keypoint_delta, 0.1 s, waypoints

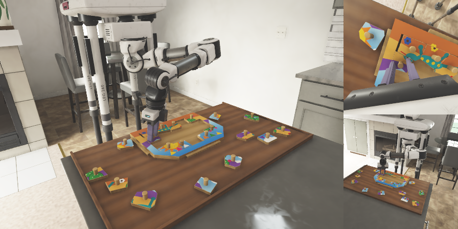R -86 404 727, -15 99 6, 36 0 93, 29. Base. Camera 1358, -1 40 91, 100 4 0

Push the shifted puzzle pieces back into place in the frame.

R499485501500500502501500502 B500500500
